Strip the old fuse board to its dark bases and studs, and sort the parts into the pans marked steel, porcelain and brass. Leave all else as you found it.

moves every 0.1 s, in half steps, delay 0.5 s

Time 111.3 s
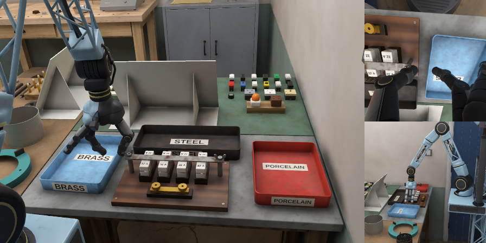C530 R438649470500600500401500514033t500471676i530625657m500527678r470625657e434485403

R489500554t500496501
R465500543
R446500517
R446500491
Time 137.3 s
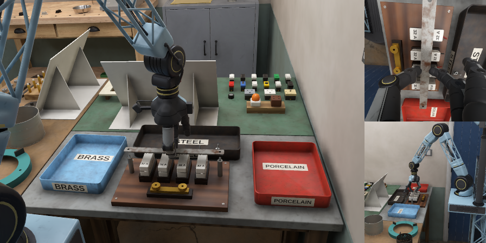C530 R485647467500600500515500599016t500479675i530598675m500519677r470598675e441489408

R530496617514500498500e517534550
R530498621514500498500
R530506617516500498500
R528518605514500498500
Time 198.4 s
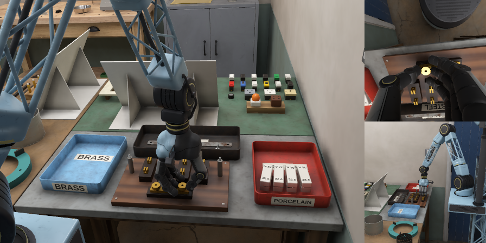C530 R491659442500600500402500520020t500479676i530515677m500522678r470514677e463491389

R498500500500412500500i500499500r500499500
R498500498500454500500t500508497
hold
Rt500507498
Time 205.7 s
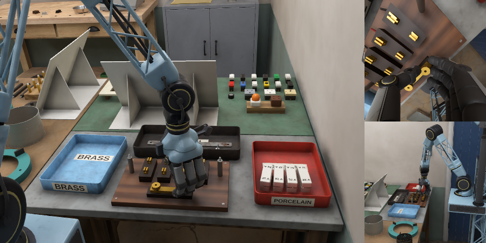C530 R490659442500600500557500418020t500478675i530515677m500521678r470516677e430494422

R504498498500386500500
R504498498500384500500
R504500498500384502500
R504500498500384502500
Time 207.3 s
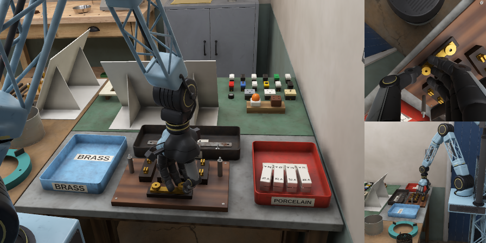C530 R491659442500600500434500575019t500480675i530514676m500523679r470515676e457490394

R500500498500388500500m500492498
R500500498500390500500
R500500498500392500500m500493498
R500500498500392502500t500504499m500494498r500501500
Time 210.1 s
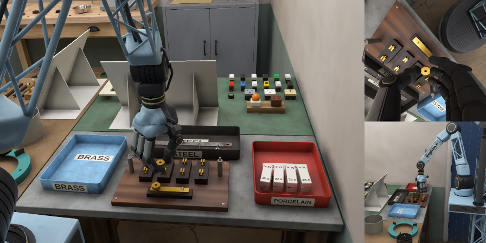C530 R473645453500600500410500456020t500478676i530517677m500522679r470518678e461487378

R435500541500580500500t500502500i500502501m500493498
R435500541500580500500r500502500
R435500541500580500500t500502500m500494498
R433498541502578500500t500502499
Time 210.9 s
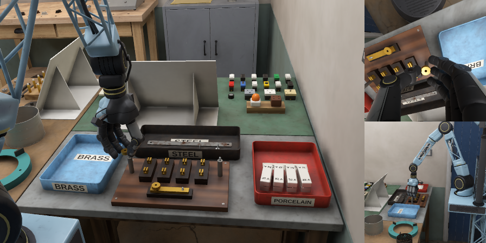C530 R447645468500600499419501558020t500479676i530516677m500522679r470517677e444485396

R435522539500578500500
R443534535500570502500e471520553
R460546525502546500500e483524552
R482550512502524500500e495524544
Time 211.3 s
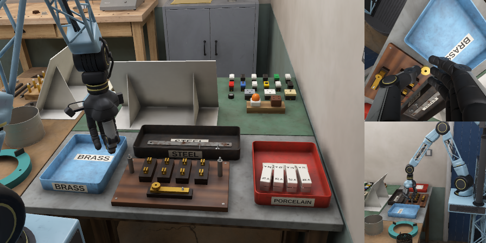C530 R434645477500600500462500592021t500478676i530517678m500522679r470518678e435485403

R494534502m500495498
hold
hold
Rt500504499m500494498
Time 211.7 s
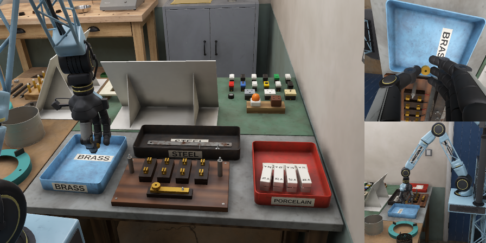C530 R421652485500600499515501599021t500478676i530517678m500522679r470518678e426490416

Ri500499500r500499499
R500518500500500500500t500505498
R500542500
R500556502
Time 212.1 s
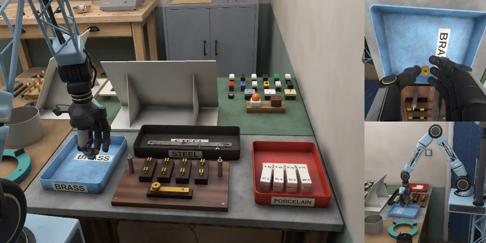C530 R420656485500600500519500598020t500478676i530517678m500522679r470518678e425492419

R500552502500502500500m500493498
R500538500t500505499i500499500r500499500
R500524500t500506498m500492497
hold
R500502500t500505499m500493498
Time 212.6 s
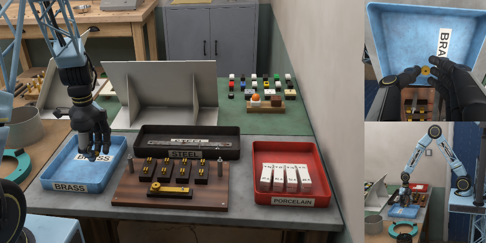C530 R420661485500600500518500598020t500479676i530516677m500522679r470517677e426495425

R500500500t500504499
Ri500501500m500494498r500501500
Rt500503499
Rt500502499m500496499
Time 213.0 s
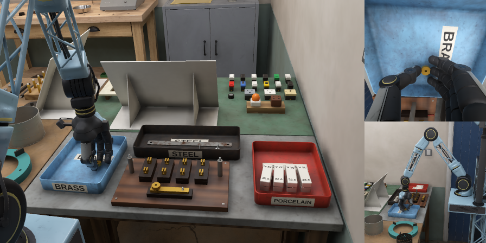C530 R420668485500600500519500598020t500479676i530516677m500522679r470517677e426498429

R500498500t500501500i500499500m500499500r500499500
Rt500499500i500499500m500501500r500499500
Ri500501500r500501500
R500498500t500499500m500501500
Rt500499500i500502500m500501500r500502500
R500490500t500496500i500504500m500504500r500504500
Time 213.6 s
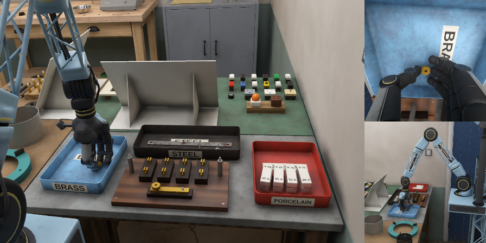C530 R420669485500600500519500598020t500478676i530516677m500522679r470517677e426498429

R502462498500504500500t500493499i500509500m500506499r500508500
R506432494500518500500i500509500m500504499
R518412484500552500500m500501500r500506501
R530414475498584500500t500498500m500499500
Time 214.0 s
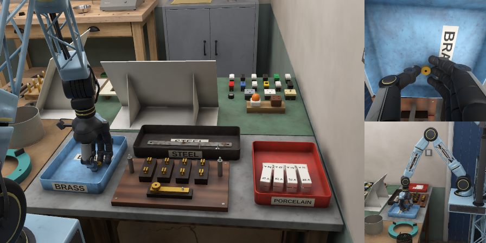C530 R420668485500600500519500598023t500477676i530516677m500524679r470517677e426498429

R537436471498604500500r500502501
R539460469500612500500
R539480469500614500500
R539488467498614500500
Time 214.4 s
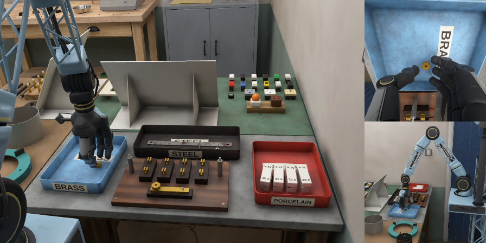C530 R421661485500600500524500597032t500472676i530523677m500528678r470523677e425494423

R539494467498614500500
R539498469498614500500e488494488
R539498467500614500500
R541500467500614500500
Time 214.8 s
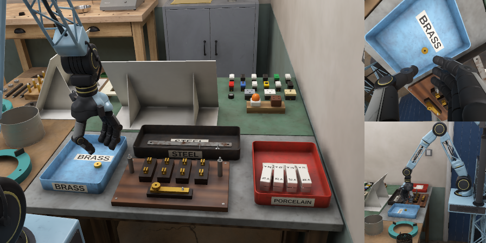C530 R429647479500600500585500552034t500470676i530526678m500528678r470527678e418485409

R539500467500614498500
R539500469498612498500
R539500469498612500500
R539502469498614500500
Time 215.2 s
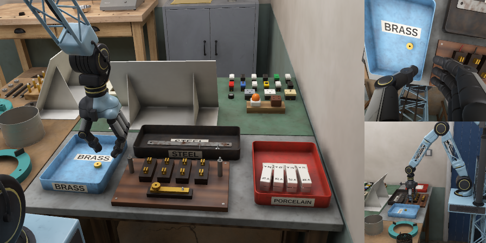C530 R436646472499600500597500474034t500470676i530526678m500528678r470527678e415484406

R539502467498614498500
R539500467498614498500
R541500467500612498500
R537500471500604500500
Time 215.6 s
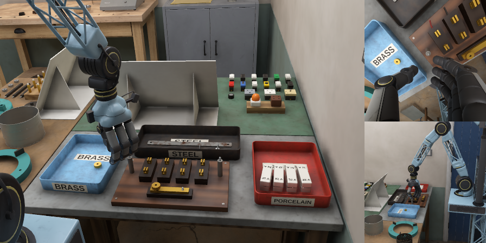C530 R445646466500600500548500412034t500470676i530526678m500528678r470527678e412483406

R526500477500578500500
R518500486498552500500e468510523
R514500488498538500500e449518535
R512502492498536498500e437524543
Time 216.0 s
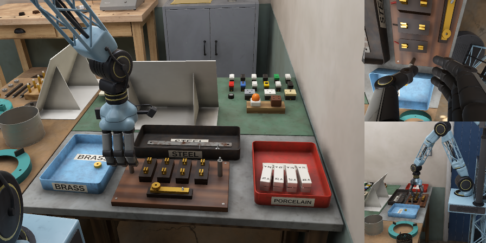C530 R453646459500600500470500405034t500470676i530526678m500528678r470527678e408484407

R512502490500536498500e435528545
R520502486500536500500e437534553
R543506465500536500500e455542563
R565518449500532500500e483550574
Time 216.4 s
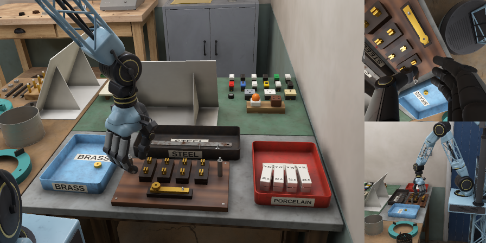C530 R458646455499600500427499432034t500470676i530526678m500528678r470527678e402486411

R559548453500520500500e519548574
R537570471
R514562488
R504536496
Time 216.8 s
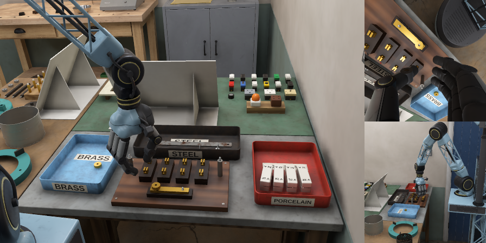C530 R461646452499600500412500453034t500470676i530526678m500528678r470527678e391492421

hold
R498504500
hold
hold
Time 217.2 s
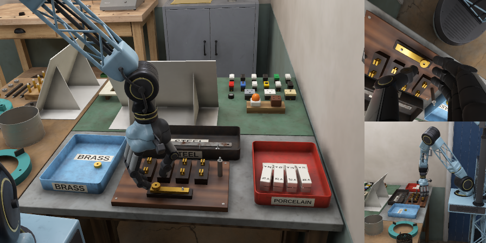C530 R471654445499600500406499465034t500470676i530526678m500528678r470527678e395500432

Ri500501501m500499500r500499500
Rt500504500i500497501m500495500r500496500
Rt500505500i500496501m500494500r500495500
Ri500495500m500494500r500495500
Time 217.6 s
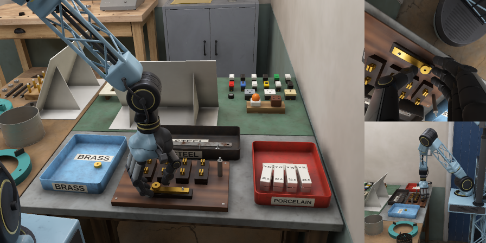C530 R472659444500600500407500464034t500470676i530526678m500528678r470527678e398502435

R502500500t500505500i500494500m500494500r500495500
Rt500505500r500496500
Rt500502499i500498499m500498499r500499499
Rt500505498i500498499m500496498r500498499
Rt500509496i500496498m500493497r500496498
Rt500511496i500496498m500492497
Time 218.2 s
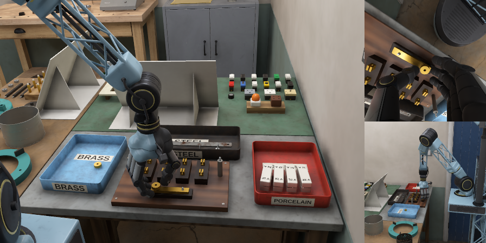C530 R472659444500600500407500464024t500474676i530523678m500522678r470522678e398502435

R500500500i500495499m500491498r500495499
Ri500497499m500491497
Rm500490497
R498502500500476500500t500509497i500499500
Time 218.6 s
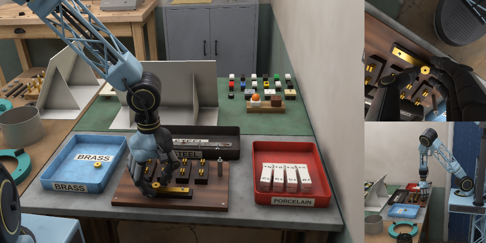C530 R472659444500600500407500464020t500477675i530519677m500521678r470518677e398502435

R498502500500438500500i500499500
R498502498500408500500
R498502498500398500500
R500502498500396500500t500510497m500490497r500499500
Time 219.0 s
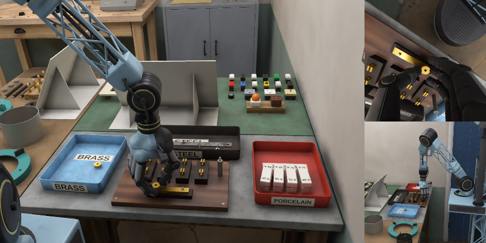C530 R472659444500600500407500464019t500479675i530514676m500521678r470514676e398502435

R500500498500392500500
R498500498500390500500
R498502498500390500500
R500502498500390500500
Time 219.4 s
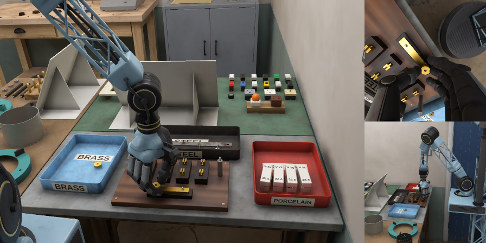C530 R472659444500600500438500421019t500479675i530514676m500521678r470514676e405497430

R500500498500388500500
R500500498500386500500
R502502496500386500500
R502502498500386500500i500499500m500489497
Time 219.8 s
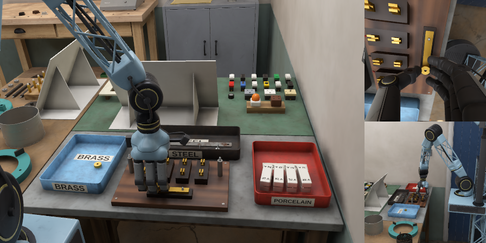C530 R472659445500600500500500400019t500479675i530513676m500521678r470513676e412493425

R502502498500384500500
R504502498500384500500
R504502498500384500500t500509497
R504502498500386500500m500490497
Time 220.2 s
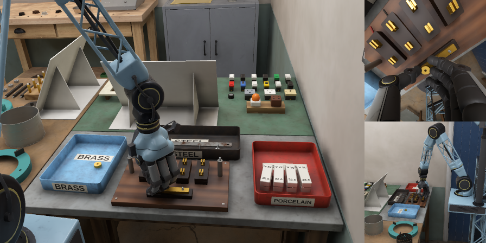C530 R472659445500600500571499430018t500479675i530513676m500521678r470513676e420490418

R504502500500386500500t500508497i500501500r500501500
R504502500500384500500t500508498
R504502500500384500500t500507498
R502502500500384500500t500508498
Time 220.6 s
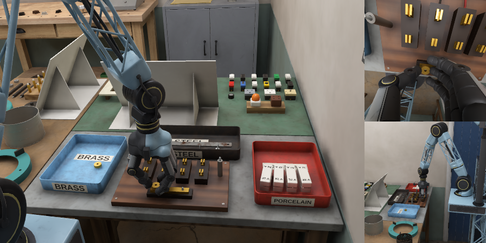C530 R472659445500600500599500513018t500479675i530513676m500521679r470513676e430488410

R502502500500386500500
R502502500500386500500
R502502500500384500500
R502502500500384500500
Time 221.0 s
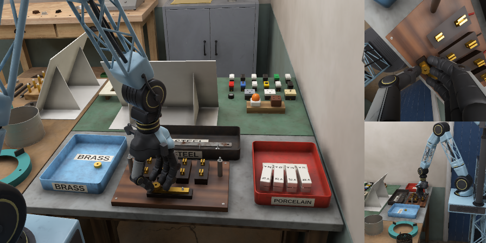C530 R472659444500600500559500581018t500479675i530513676m500521679r470513676e437487405

R502502500500384502500t500505498i500501500m500491497r500501500
R500502500500384502500i500501501m500492498r500501501
R500502500500384500500t500504499
R500502500500386500500m500490497
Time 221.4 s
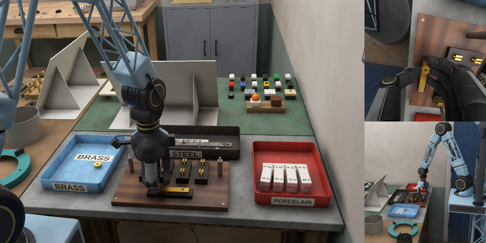C530 R472659444500600499483501598018t500479675i530513676m500521679r470514676e443487400

R500502500500386500500
R502502498500384502500i500501500m500492498
R500502498500384502500t500503499r500501500
R500502498500386500500t500502499i500502500m500493498r500502500
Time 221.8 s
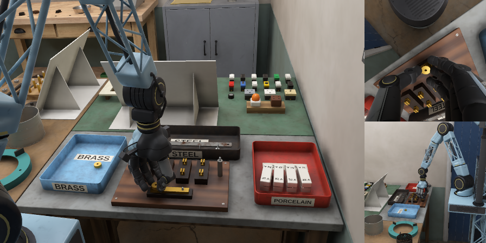C530 R472659444500600499417500555019t500479675i530515677m500522679r470515677e451488395

R500502498500388500500t500501500
R500502498500388500500
R502502498500390502500t500505498i500499500m500492497r500499500
R502502500500398502500t500509497i500497499m500491497r500497499
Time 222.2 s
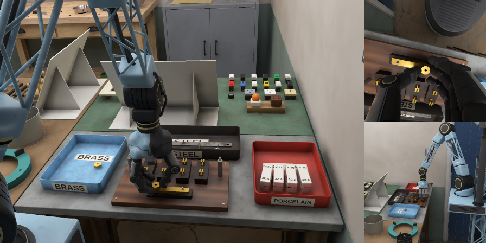C530 R472659445500600499401500488019t500479675i530515677m500521679r470515677e456489391

R502502500500434500500
R500502498500472500500t500509497m500491497
R500502498m500490497
hold
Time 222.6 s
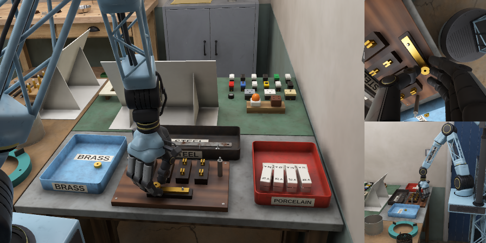C530 R472659444500600499447500415019t500478676i530516677m500520679r470516677e467492383

hold
R500498498500500500500t500504499m500495498
R500496498500508500500t500499500m500499500
R500496498500544500500i500501500m500501500r500501500
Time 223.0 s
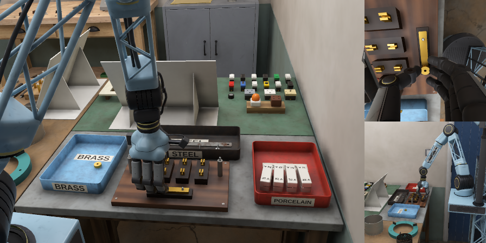C530 R472659445500600500474500403018t500479675i530514676m500520679r470514676e471493380

R500498498500584500500t500499500
R498498500500606500500i500502500m500502500r500502500
R498500500500610500500t500499500i500502500m500502500r500502500
R500500502500612500500t500495499i500506500m500505499r500506500
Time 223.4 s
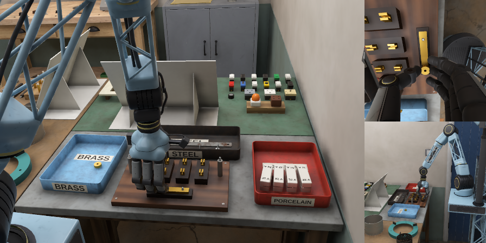C530 R472659444500600500472500404019t500478676i530514676m500521679r470514676e470493380

R500500502500612500500t500493500i500510501m500506499r500510501
R500498502500610500500t500494500m500504499r500510501
R500498500500610500500t500497500i500507501m500502500r500507501
R500500500500612500500t500499500i500504501r500504501
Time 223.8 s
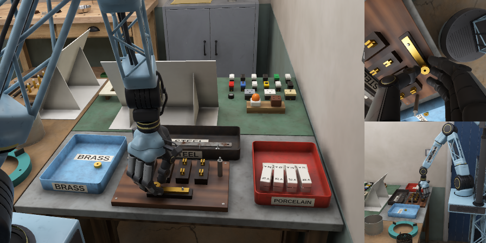C530 R472659444500600500419500441022t500477676i530515676m500522679r470515676e462490385

R500500500500614500500
R500500500500614500500
R500500500498614500500
R500500500498616500500
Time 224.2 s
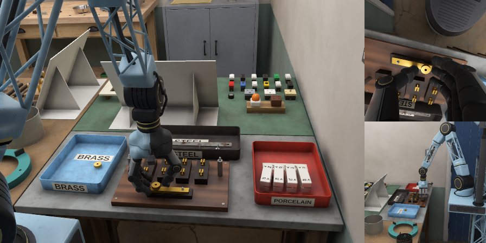C530 R472658444500600500401500516033t500471675i530524677m500527678r470525677e455488391

R500500502500616500500
R500500500500616500500
R500500500500616500500
R500500500500616500500
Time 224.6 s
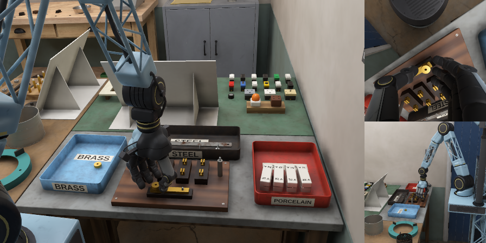C530 R472659444500600500444500583033t500471675i530526678m500527678r470527678e447487396

R500500500500614500500
R500500500500614500500
R500500500500616500500
R498500498500616500500
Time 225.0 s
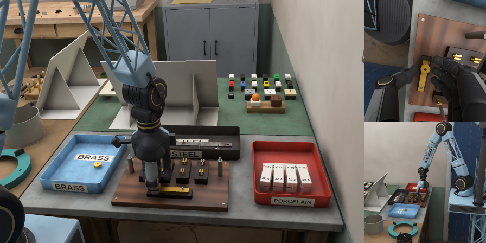C530 R472659445500600500523500597033t500471675i530526678m500527678r470527678e441487401

R498500498498616500500
R500500500498616500500
R500500502500614500500
R500500500500612498500
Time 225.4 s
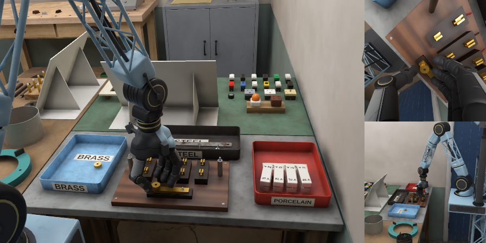C530 R472659445500600500587500549033t500471675i530526678m500527678r470527678e434487406

R500500498500610500500
R498500500500610500500
R500500500500610500500
R500500500498610500500
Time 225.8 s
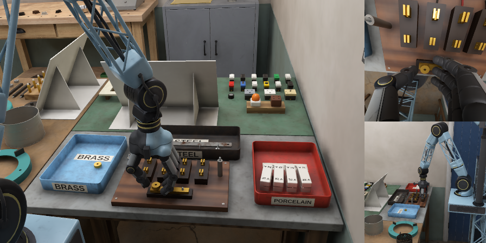C530 R472658444500600500598500479033t500471675i530526678m500527678r470527678e428488411

R498502500498610500500
R500502500498610500500
R500500500500608500500
R500500500500606500500
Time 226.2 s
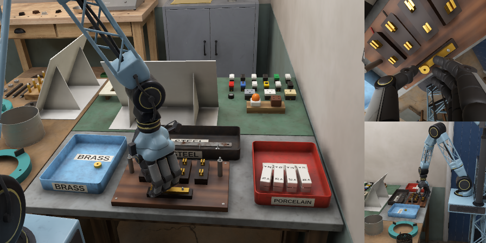C530 R472658444500600500546500411033t500471675i530527678m500527678r470527678e419490417

R500500500500604500500
R500502500498604500500
R500502500498604500500
R500504500498598500500
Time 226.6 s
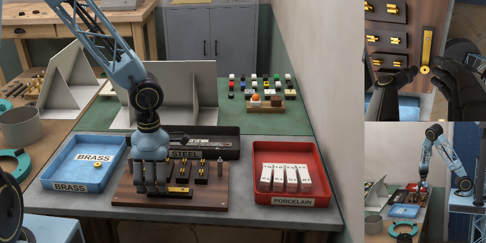C530 R472658444500600500470500405033t500471675i530526678m500527678r470527678e410494425

R500502500500564500500
R500502500500526500500
hold
R500500500500500500500
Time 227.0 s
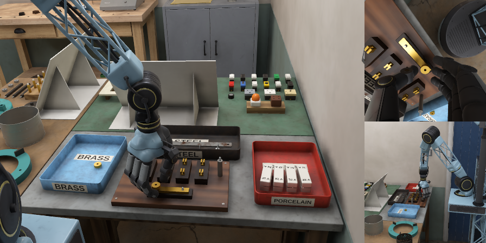C530 R472659444500600500418500442033t500471675i530527678m500527678r470527678e403497430

hold
hold
R498502500t500502500i500498500m500497500r500497500
R498504500t500504500i500496500m500495500r500496500
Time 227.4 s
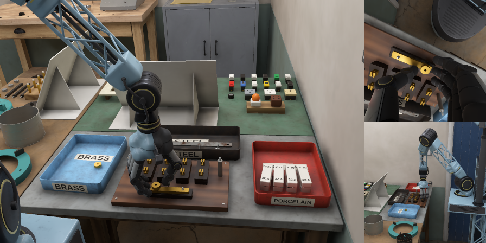C530 R472659444500600500403500477033t500471675i530526678m500527678r470527678e397502436

Rm500495500r500495500
Rt500504500i500496500m500495500r500495500
Rt500504500i500496500m500495500r500496500
R500500500500494500500t500504500i500496500r500496500
R500500500500460500500t500501500r500498500
R500500500500422500500t500502499i500500499m500498499
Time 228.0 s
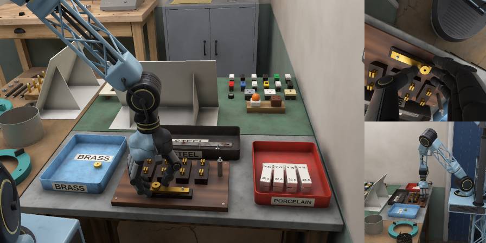C530 R472659444500600500403500477030t500472675i530525678m500525678r470525678e397502436

R502500498500400500500t500506498i500499499m500496498r500498499
R500500500500394500500t500510497i500498499m500495498r500497499
R500498500500392500500t500509497
R500498500502392500500t500509497i500497499m500493498r500497499
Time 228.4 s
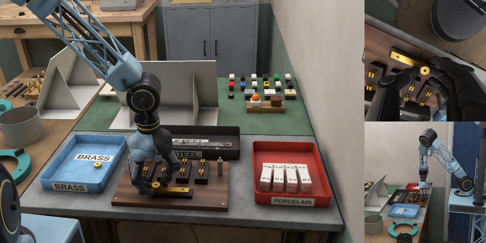C530 R472659444500600500404500473021t500476676i530520678m500521678r470519678e399501435

R500498498502394500500i500497500m500492498r500497499
R500498498500392500500
R500500498500390500500
R500500498500388500500t500509497
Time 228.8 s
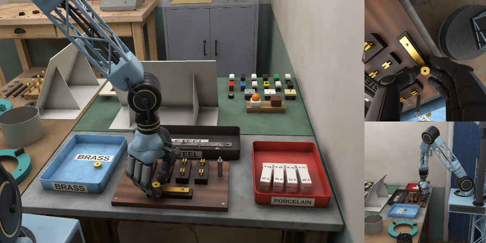C530 R472660444500600499443499418020t500477675i530519677m500521678r470517677e408496428

R502498498500388500500
R500498498500388500500
R502500498500388500500m500491497r500499500
R502500498500388502500
